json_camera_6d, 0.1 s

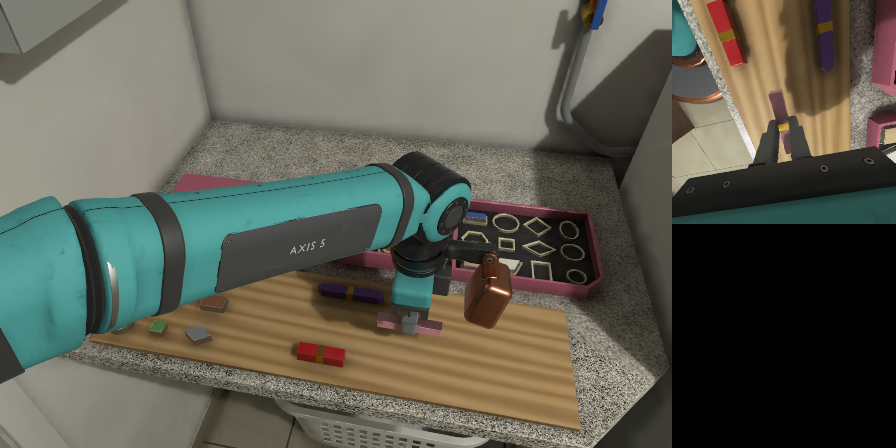R 105 135 742, 3 74 67, 22 -66 72, 15. Camera 678, -2 -74 -68
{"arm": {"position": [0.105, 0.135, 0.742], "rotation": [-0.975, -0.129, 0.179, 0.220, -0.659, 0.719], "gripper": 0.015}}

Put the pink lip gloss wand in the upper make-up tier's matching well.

{"arm": {"position": [0.108, 0.089, 0.787], "rotation": [-0.975, -0.132, 0.176, 0.219, -0.663, 0.716], "gripper": 0.009}}
